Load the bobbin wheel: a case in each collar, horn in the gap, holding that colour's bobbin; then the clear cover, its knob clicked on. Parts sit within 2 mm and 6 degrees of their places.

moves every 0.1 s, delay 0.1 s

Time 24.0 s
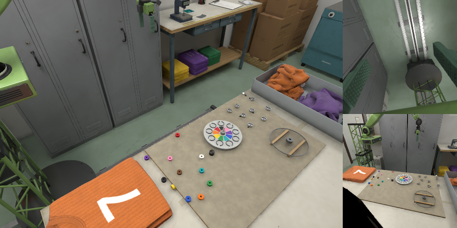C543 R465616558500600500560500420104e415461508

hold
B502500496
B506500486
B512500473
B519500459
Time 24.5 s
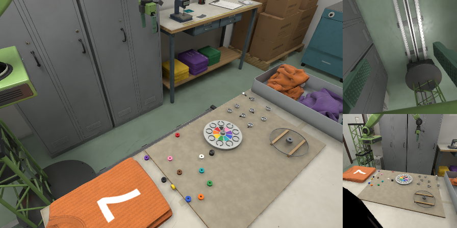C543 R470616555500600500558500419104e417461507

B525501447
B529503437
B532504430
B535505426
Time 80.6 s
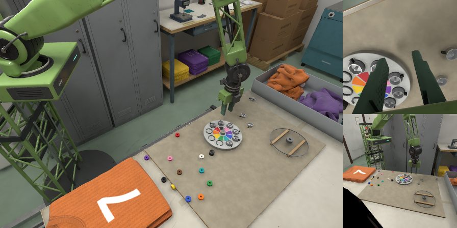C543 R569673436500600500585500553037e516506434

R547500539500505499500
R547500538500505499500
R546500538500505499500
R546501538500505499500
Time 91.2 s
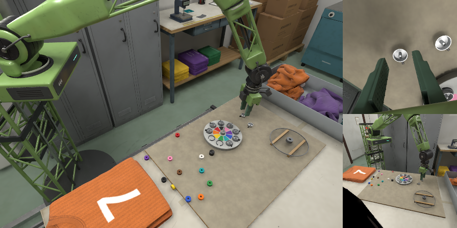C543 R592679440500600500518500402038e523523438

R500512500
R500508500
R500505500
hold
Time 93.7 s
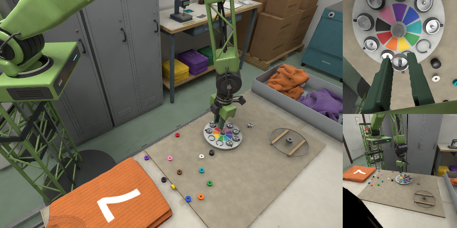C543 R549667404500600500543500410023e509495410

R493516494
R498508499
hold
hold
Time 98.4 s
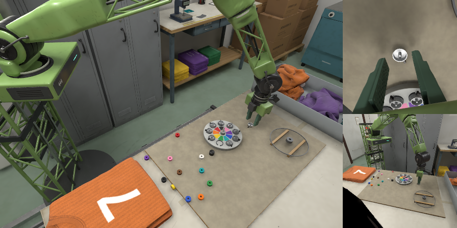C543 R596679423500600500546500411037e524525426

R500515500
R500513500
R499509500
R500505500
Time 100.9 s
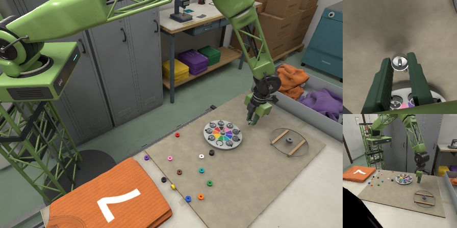C543 R594675421501600500548500412023e522520425

R471470480500491501500
R462483473500489501500
R456493470500487501500
R454498468500486500500
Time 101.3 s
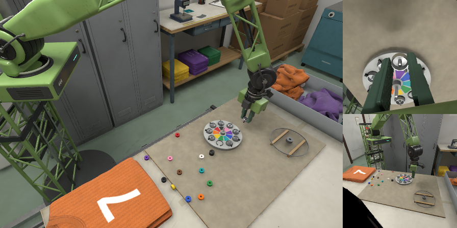C543 R581667413500600500559500419023e517509420

R454500468500486500500
R455501469500487501500
R458504472500488501500
R467511477499490500500
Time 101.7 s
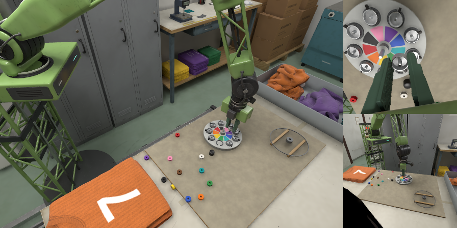C543 R562667399500600500574500432023e512500409

R476518483499493500500
R486519490500496501500
R494513495
R498506499
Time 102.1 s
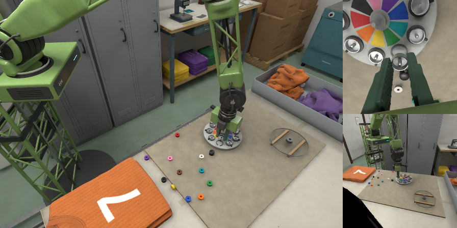C543 R553673393500600500580500440023e511502402

hold
hold
hold
R500506500
R500511500
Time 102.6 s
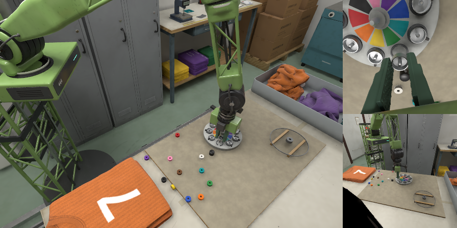C543 R553674393500600500580500439023e512503401

R500512500
R501509500
R500507500
R500506500
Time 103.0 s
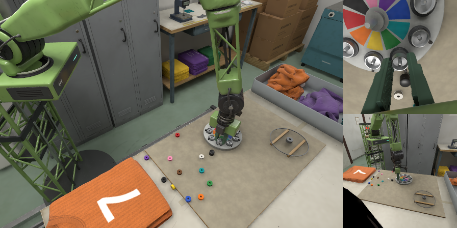C543 R553679393500600500580500439023e514507401

R500504500
R500503500
hold
hold
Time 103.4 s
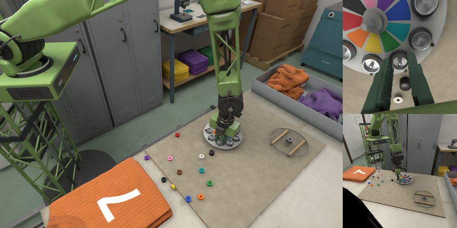C543 R553681393500600500580500439023e514509401

hold
R500499500500500500510
R500499500500500500507
hold
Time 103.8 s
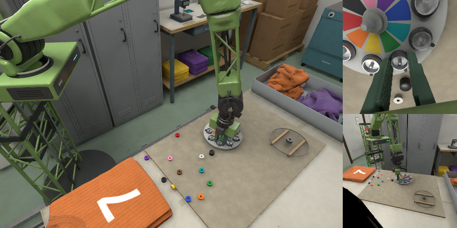C543 R553681393500600500580500439029e514508401

hold
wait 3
R500494500
R500487500
R500478500
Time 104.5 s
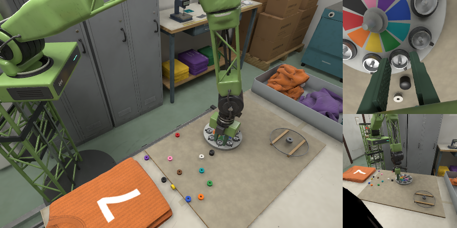C543 R553678393500600500580500439030e513506401

R500472500
R500472500
R499478500
R500489500
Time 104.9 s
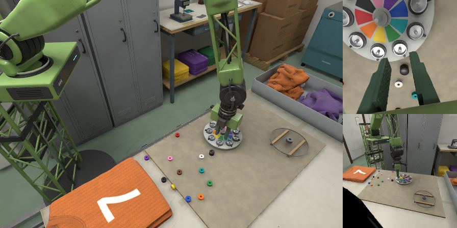C543 R553667393500600500580500439030e509497402

R500496500
hold
hold
B500500499
B500500490
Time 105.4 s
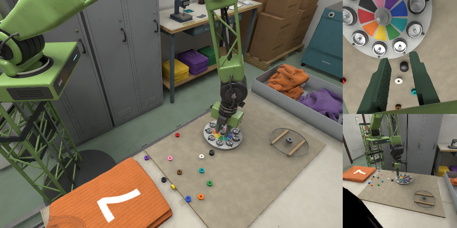C543 R553666393500600500580500439030e509496402

B500500474
B500500456
B500500443
B500500436
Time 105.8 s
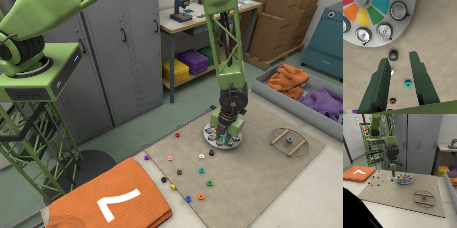C543 R549666379500600500575500434030e506496391

B500500436
B500500443
B500500456
B500500473
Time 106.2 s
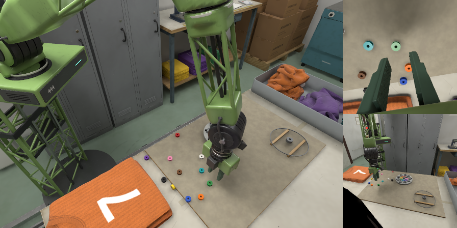C543 R536666342500600500562500421030e496496362

hold
hold
hold
hold
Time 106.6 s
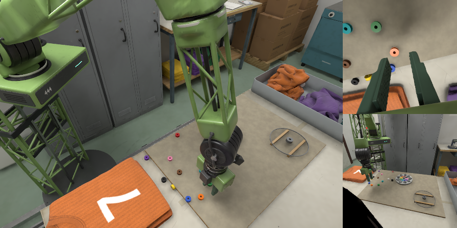C543 R532666333500600500558500419030e492496355

hold
R500500506500500500503
R499500513
R498500524
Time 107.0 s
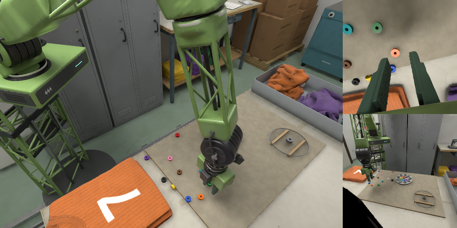C543 R532666334500600500558500419031e493496355

R497502534
R496509543
R497516546
R497524540
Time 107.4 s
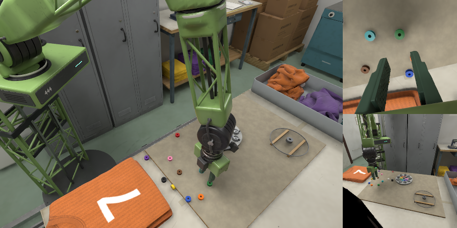C543 R530668347500600500558500419033e496495364

R497528530
R498524517
R500515507
R500506502
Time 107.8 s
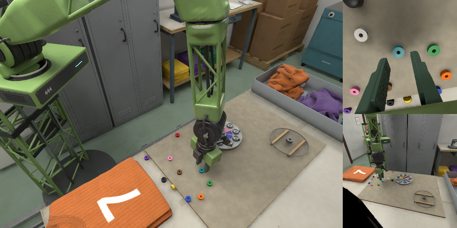C543 R529678361500600500558500419033e503502371

hold
R500500500
hold
R500501500
R500505500
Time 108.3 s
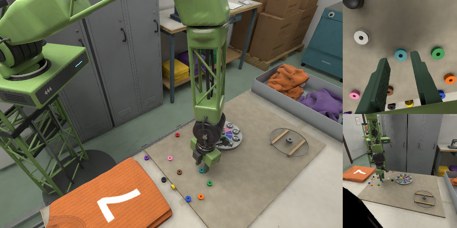C543 R529680361500600500558500419033e504504371

R500509499
R501512499
R501511499
R500508500
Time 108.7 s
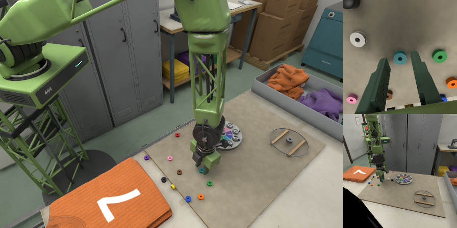C543 R529683361500600500558500419033e505507370

hold
R500501500
R500500500500500500482
hold
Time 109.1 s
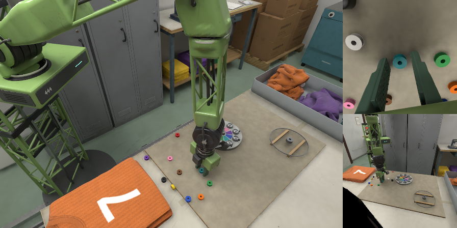C543 R529685361500600500558500419033e506509370

hold
hold
hold
hold
R500493500500500500495
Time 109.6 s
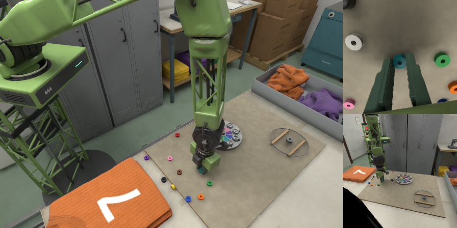C543 R529685361500600500558500419019e506509370

R501483501
R504470505
R510464510
R520468519
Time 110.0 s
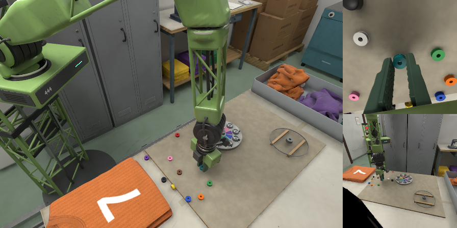C543 R530678362500600500558500419019e504503372

R530479527
R539490535
R543497540
R544500541
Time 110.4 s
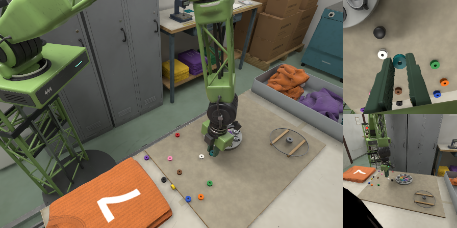C543 R542668372500600500558500419019e505496384

R542501539
R534501532
R525502523
R514506513
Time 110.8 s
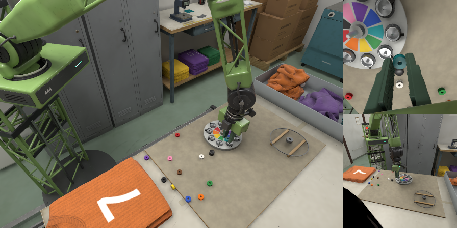C543 R559668388499600500558500419019e511501398

R507509506
hold
R500502500
hold
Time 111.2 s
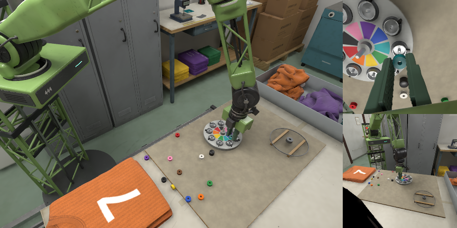C543 R563671392500600500558500419019e513504401

hold
R501507500
R500514501
R500516501
